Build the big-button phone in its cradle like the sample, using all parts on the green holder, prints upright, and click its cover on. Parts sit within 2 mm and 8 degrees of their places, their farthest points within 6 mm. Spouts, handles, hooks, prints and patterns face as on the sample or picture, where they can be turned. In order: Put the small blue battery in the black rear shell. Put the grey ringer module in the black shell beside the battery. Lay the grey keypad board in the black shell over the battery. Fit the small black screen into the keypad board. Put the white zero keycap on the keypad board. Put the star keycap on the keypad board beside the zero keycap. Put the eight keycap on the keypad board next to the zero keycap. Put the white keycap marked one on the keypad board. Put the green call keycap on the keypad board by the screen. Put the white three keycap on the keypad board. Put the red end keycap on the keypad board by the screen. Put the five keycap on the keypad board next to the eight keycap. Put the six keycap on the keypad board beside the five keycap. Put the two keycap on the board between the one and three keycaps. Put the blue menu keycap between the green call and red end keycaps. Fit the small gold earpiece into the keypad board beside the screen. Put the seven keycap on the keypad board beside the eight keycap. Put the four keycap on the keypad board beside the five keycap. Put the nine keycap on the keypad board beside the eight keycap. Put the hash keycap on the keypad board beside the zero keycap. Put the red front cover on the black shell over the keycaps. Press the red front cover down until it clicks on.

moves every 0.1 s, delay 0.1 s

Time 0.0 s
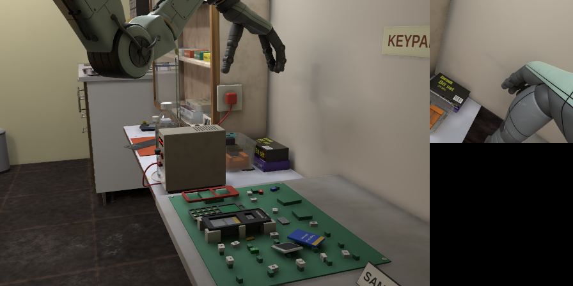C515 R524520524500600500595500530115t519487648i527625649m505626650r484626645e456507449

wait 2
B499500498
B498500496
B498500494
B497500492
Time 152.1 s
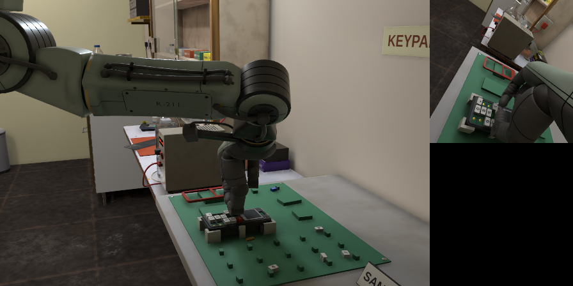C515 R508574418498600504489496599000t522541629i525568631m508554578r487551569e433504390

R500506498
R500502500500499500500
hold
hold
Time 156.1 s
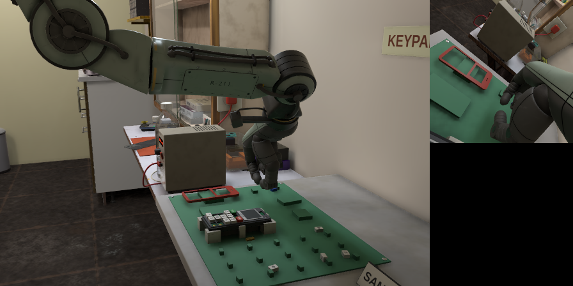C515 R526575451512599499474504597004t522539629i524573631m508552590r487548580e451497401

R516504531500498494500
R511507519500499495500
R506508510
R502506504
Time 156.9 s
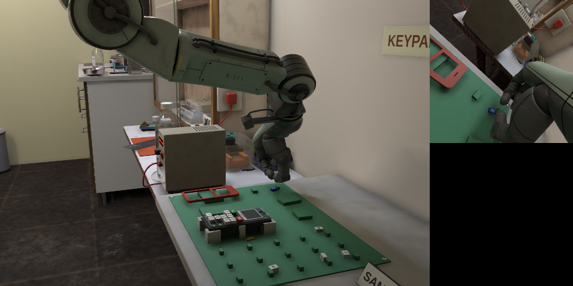C515 R534578466521598499472507596004t522539629i524573631m508552590r487548580e460492409

R497506498
R497509499
R498510499
R500509500
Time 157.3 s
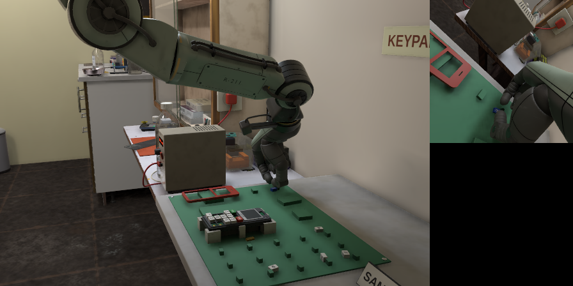C515 R533581465521598499472507596004t522539629i524573631m508552590r487548580e460492409

R501507500
hold
R500501500
Rt500502500i500498500
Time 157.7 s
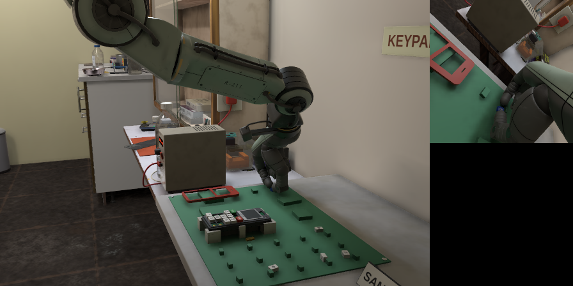C515 R534584465521598499472507596004t522539629i524573631m508552590r487548580e461491410

Rt500505500i501494500
hold
Rt500504500i501494499
Rt500503500i500494500
Rt500499499i500499499
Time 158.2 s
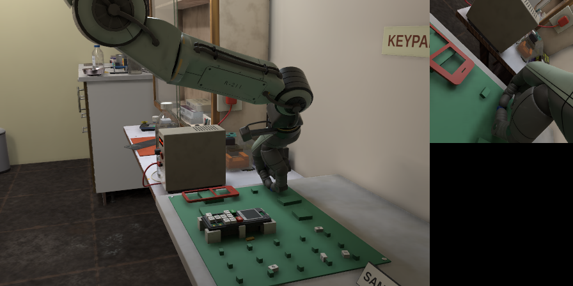C515 R534584465521598499472507596000t522544629i525568631m508552590r487548580e461491410

Rt500502498i500497498m500500497r500500498
Ri501497497m500499496r500500496
Rt501504498i501496498
R500499500m500500496r500500496
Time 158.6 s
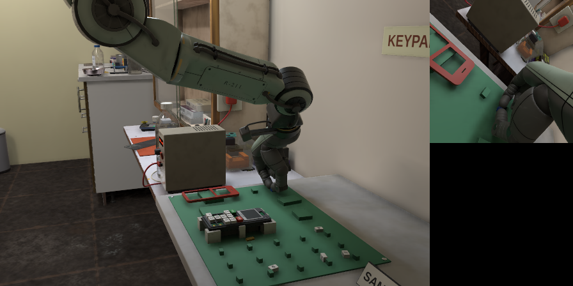C515 R533584465521598499472507596000t522543628i525567631m508552587r487549578e461491410

R500497500m500500496r500500497
R500495500m500500496r500500497
R500494500m500500496r500501497
R499495500
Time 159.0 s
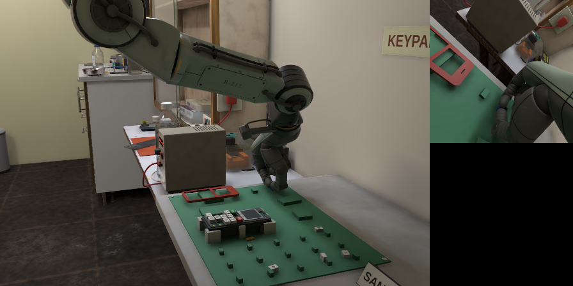C515 R533583465521598499472507596000t522543628i525567631m508552582r487549573e460491410

R499496500
R500497500m500501498r500501498
hold
hold
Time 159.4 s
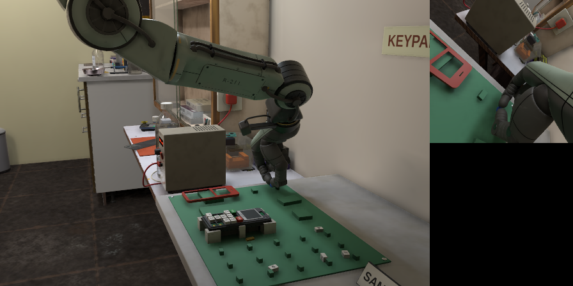C515 R533581465521598499472507596000t522543628i525567631m508552579r487550571e459492409

hold
R500495499500501500500
R498489497500503500500
R495487491500508500500
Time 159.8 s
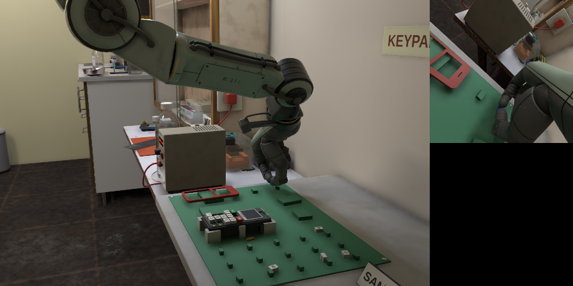C515 R533579465521598499474507596000t522543628i525567631m508553578r487550569e459492409

R493487486500514500500
R491490484500517500500
R491494483500517500500
R492497483500518500500
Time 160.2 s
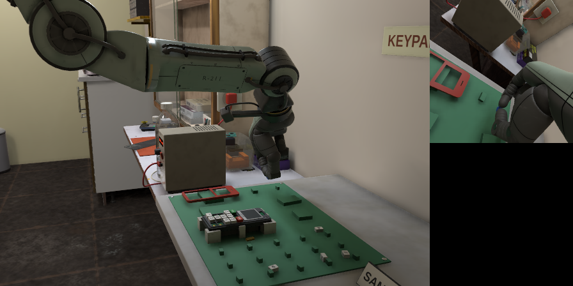C515 R530574459520598495494507600000t522543628i525567631m508553578r487550569e448498404

R492499483500518500500
R491501482500518500500
R491501482500518500500
R491500483500517500500
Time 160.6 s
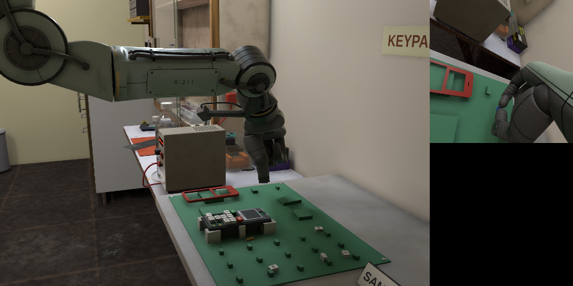C515 R526574451517598490522506597000t522543628i525567631m508553578r487550569e435503399

R491500483499517501500
R492500483499518501500
R492500483500518500500
R492500482500517499500
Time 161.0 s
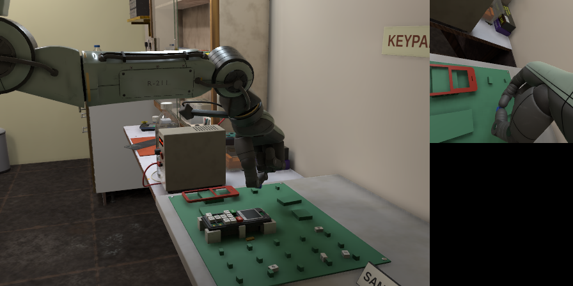C515 R522574443513598485547507588000t522543628i525567631m508553578r487550569e425505396

R491501482500517500500
R492500482500518500500
R492500482499518500500
R492500483499517500500
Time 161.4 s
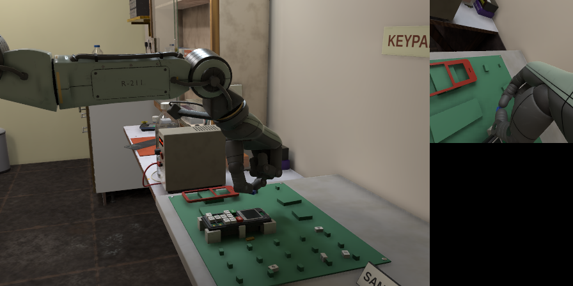C515 R519573435509598483569506572000t522543628i525567631m508553578r487550569e416506392

R492501483500517500500
R491501482500518500500
R492500482500518500500
R491500483499517500500
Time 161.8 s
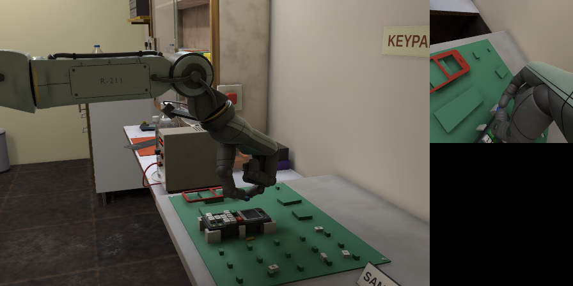C515 R515574427504598482586506551000t522543628i525567631m508553578r487550569e409507390

R492500482499518500500
R492501482500518500500
R493501484500516500500
R494505489499511500500
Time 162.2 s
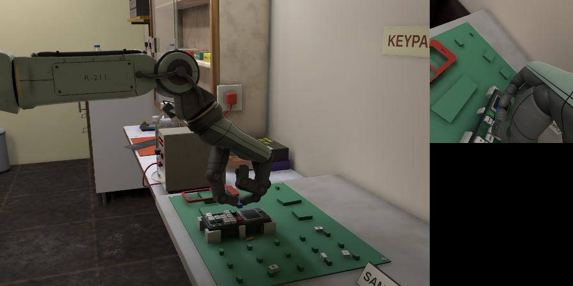C515 R511574419499598482596506526000t522543628i525567631m508553578r487550569e404506388

R497508494499506500500
R499506498
hold
hold
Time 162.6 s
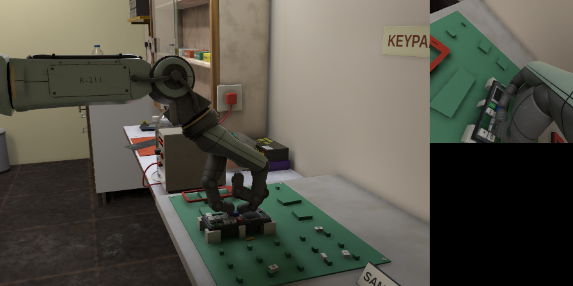C515 R510576417497598481598506518000t522543628i525567631m508553578r487550569e402506388

hold
R501500500502499500500
R501500501503499500500
hold
R500501500
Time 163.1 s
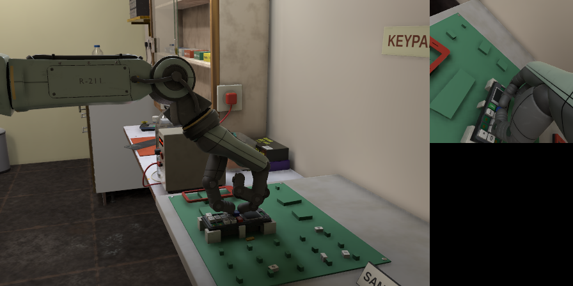C515 R510576417497599484598506519000t522543628i525567631m508553578r487550569e402506388

R500502500
R500502500
hold
Rt501503499i500497499m500501500
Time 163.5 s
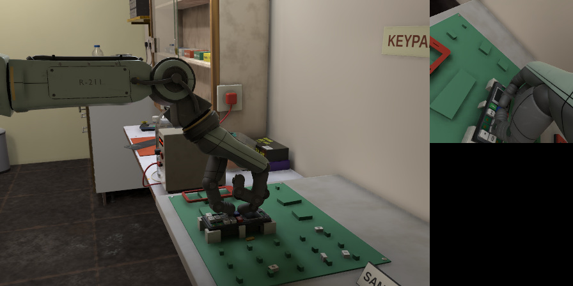C515 R510577417497599484598506519000t522543628i525567631m508553578r487550569e402506388

Rt500501500i500499500m500501500
Rt500499500i500501500m500499500
Rm500499500
Rt500498500i500502500
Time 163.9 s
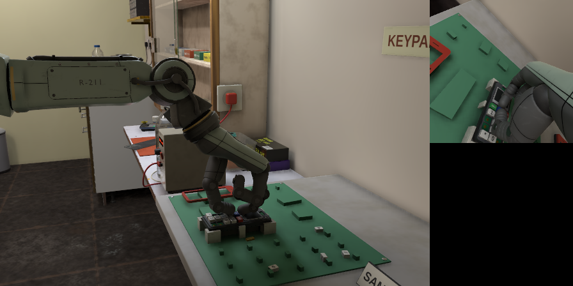C515 R510577417497599484598506519000t522543629i525567631m508553578r487550569e402506388

Rt500496500i499506500m500500505r500499504
Rm500500507r500499506
Rt500499500m500500507r500499507
Rm500500506r500499506
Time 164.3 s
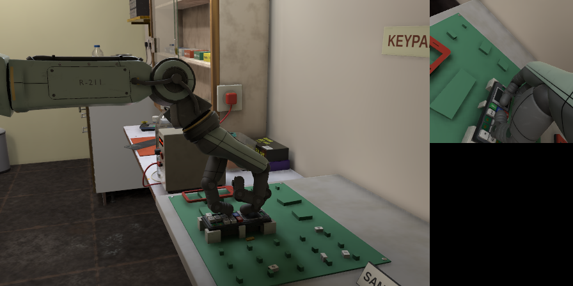C515 R510577417497599484598506519004t522540629i524572631m508552583r487549573e402506388

Rm500500503
Rm500500503
R500499500r500500501
R500497500
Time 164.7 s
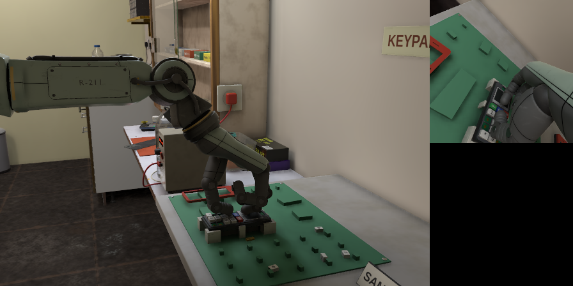C515 R510577417497599484598506519004t522540629i524573631m508552589r487548579e402506388

R500495500
R500494501
hold
R500499500
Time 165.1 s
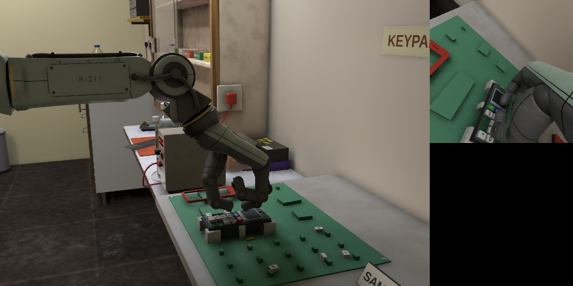C515 R510575417497599484598506519004t522540629i524573631m508552589r487548579e402506388

hold
hold
R502500496502498499500t500498500i500501499
R504500491504496498500t500497500i500502499
R506500485506494497500
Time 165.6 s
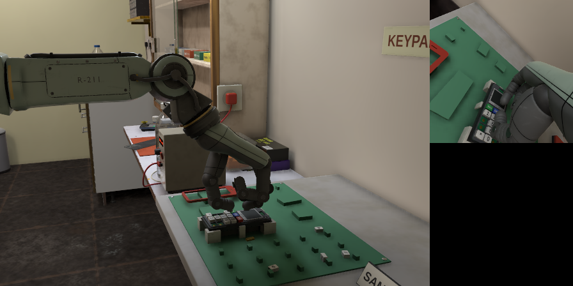C515 R511575416499599486598505522005t522539629i524574630m508552589r487548579e402506388

R508501480508493496500
R509504478509493495500
R509507480509494495500
R506509486506496497500
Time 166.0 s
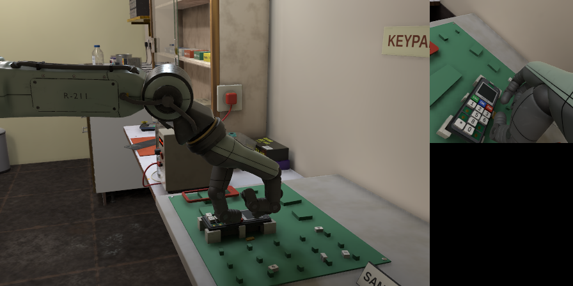C515 R514576408505600498595495532008t522537628i524575630m508552589r487548579e399506390

R503509493503498498500
R501506497501499499500
hold
hold
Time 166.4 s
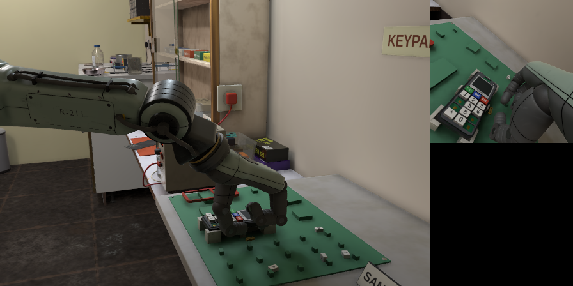C515 R516579405508600503594491534008t522537629i524575630m508552589r487548579e401506391

hold
hold
R500502503
R499505505
R499508504
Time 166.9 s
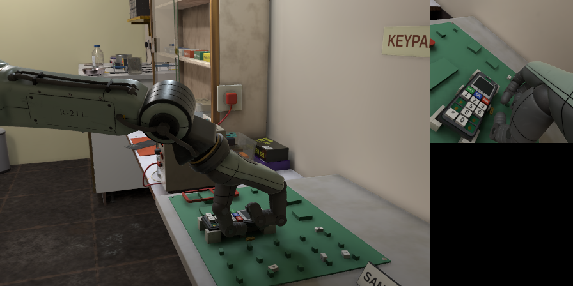C515 R516580406508600503594492534008t522537629i524575630m508552589r487548579e401506391

R499510502
R500510501
R500508500
R501504500
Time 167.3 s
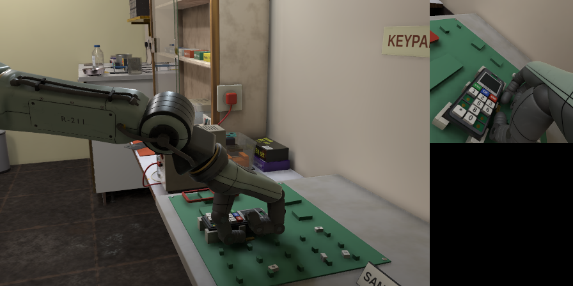C515 R516584407508600503594492534008t522537629i524575630m508552589r487548579e401506391

hold
R500500500
Rt500502500i500499500
Rt500505500i500496500
hold
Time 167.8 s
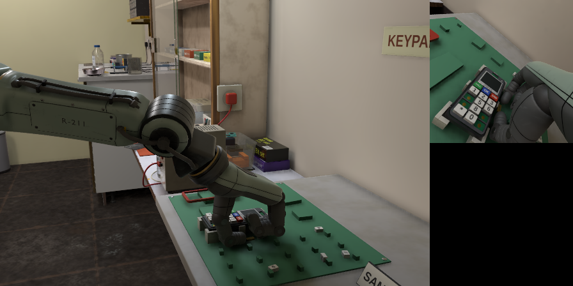C515 R516585407508600503594492534006t522538628i524575630m508552589r487548579e402506391

Ri500496500
Rt500502500i500496500
Rt500502500i500496500
Rt500498500i500500501
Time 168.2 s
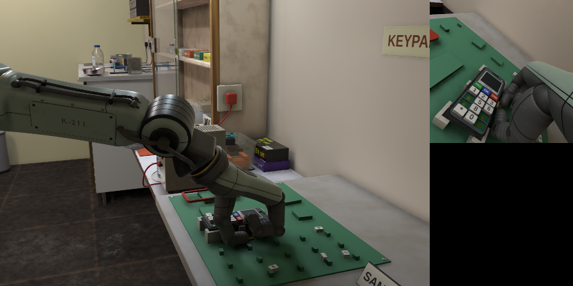C515 R516584407508600503594492534000t522542629i524570631m508552589r487548579e402506391

Rt500500499i500498499m500500499r500500499
Rt501502498i501497498m500500496r500500496
R500499500t501504499i501496498
R500497500m500500496r500500496
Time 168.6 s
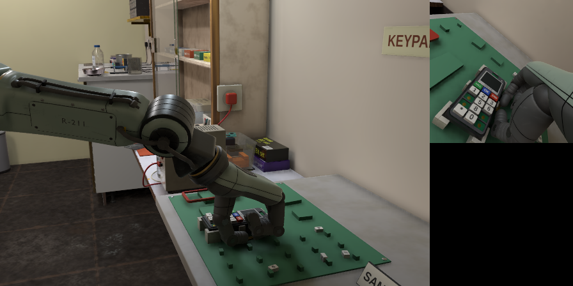C515 R516585407508600503594492534000t522542628i525569630m508552587r487548577e402506391

R500495500t500504499m500500496r500500497
R500494500m500500496r500500497
R500495500m500500496r500501497
R500496500m500500497r500501497
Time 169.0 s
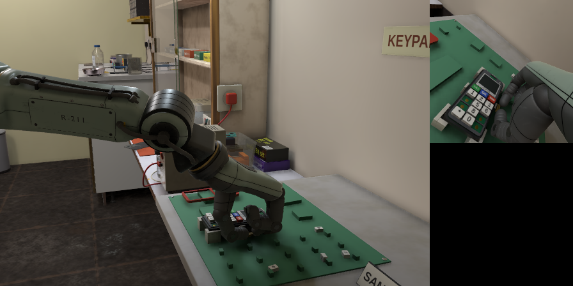C515 R516582407508600503594492534000t522542629i525569630m508552582r487549573e401506391

hold
Rm500501498r500501498
hold
hold
R500494500
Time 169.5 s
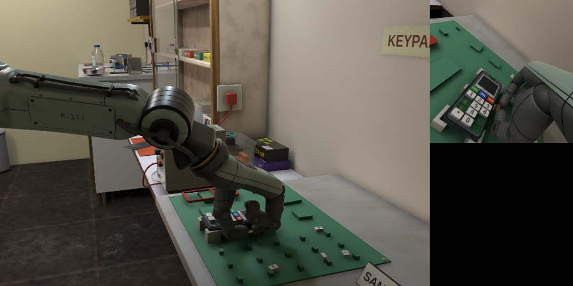C515 R516582407508600503594492534000t522542629i525569630m508553578r487550569e401506390

R500488501500498500500
R501487503500492501500
R503488505500486501500
R504491506500483500500
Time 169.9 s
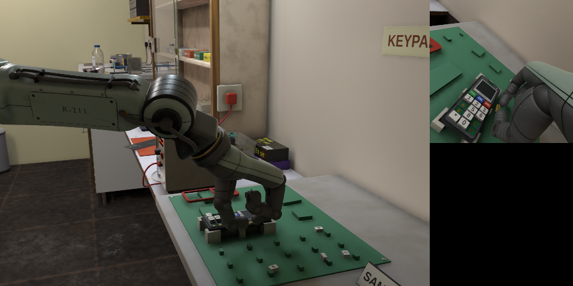C515 R516577408507600503591492542000t522542629i525569630m508553578r487550569e401506391

R504494506500482500500
R504497506500482501500
R504498507501482501500
R504499506501482501500
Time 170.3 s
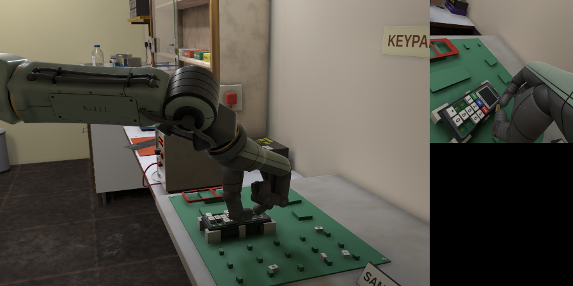C515 R517575411506600505576493565000t522542629i525569630m508553578r487550569e408507391

R504500506500483501500
R504500507500483501500
R504500507500482501500
R504500506500482501500
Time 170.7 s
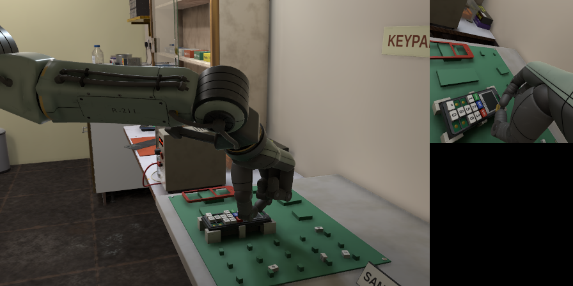C515 R519575414503600506556493583000t522542629i525569630m508553578r487550569e418506390

R504499507501482501500
R503499507500483501500
R503500507500483500500
R504500506500482500500
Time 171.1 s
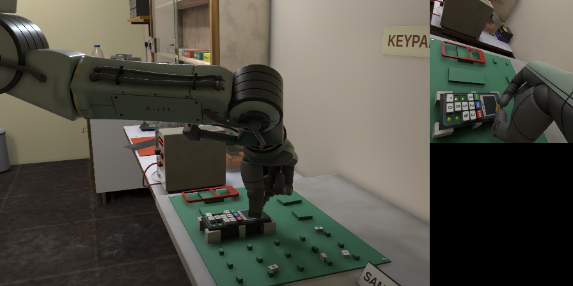C515 R520575417501600506532494595000t522542629i525569630m508553578r487550569e429505389

R504500506500482501500
R504500507500483501500
R504500507500483501500
R504500507500482501500
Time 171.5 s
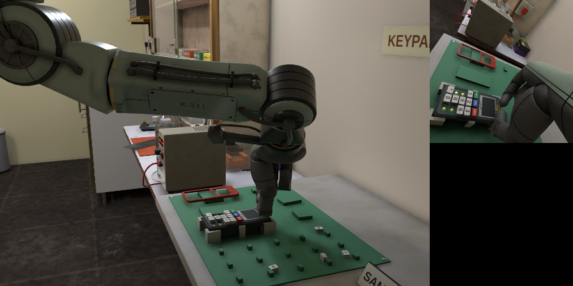C515 R522575420499600506505494600000t522542629i525569630m508553578r487550569e441502389

R504501506499483500500
R503504505499488500500
R501507503500493501500
R500505501
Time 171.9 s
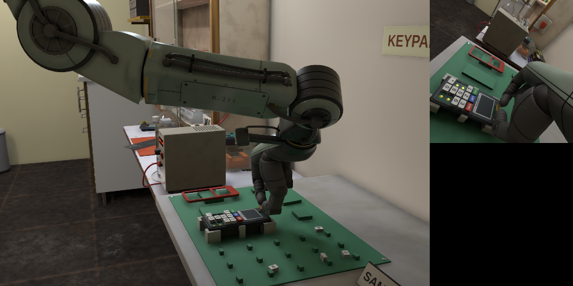C515 R523576422497600505483494598000t522542629i525569630m508553578r487550569e452498390

hold
hold
R500501500500499501500
R501502500499499503500
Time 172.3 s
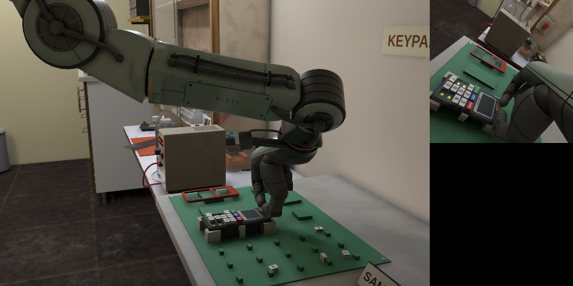C515 R523577422496600505482494598000t522542629i525569630m508553578r487550569e454497390

R502503500
R501503500
hold
Ri500498499
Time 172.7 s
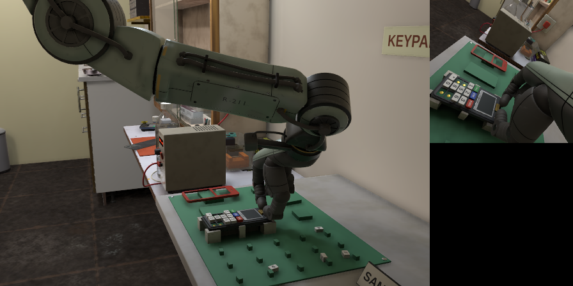C515 R523578422493600504481494598000t522542628i525569630m508553578r487550569e457495391

Rt500501500i500499500
Rt500499500i500501500
hold
Rt500498500i500502500
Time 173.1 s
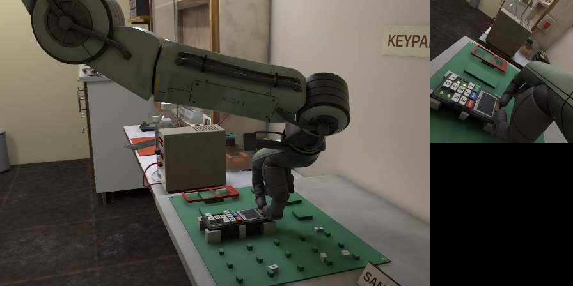C515 R523578422493600504481495598000t522542628i525569631m508553578r487550569e457495391

Rt500497500
Rt500495501i500503500
Rt500495501i500503500
Rt500495501
